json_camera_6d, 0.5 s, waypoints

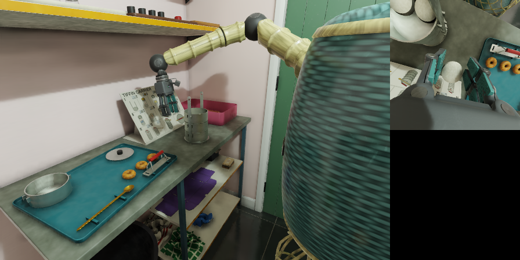R -125 -96 1028, 20 94 26, -49 33 -81, 50. Base. Camera 471, -3 -93 -37
{"arm": {"position": [-0.125, -0.096, 1.028], "rotation": [0.846, -0.036, -0.532, -0.493, 0.327, -0.806], "gripper": 0.050}, "base": [0.000, 0.000, 0.000]}

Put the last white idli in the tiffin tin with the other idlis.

{"arm": {"position": [-0.040, -0.149, 1.083], "rotation": [0.839, -0.033, -0.543, -0.503, 0.332, -0.798], "gripper": 0.048}, "base": [0.000, 0.000, 0.000]}
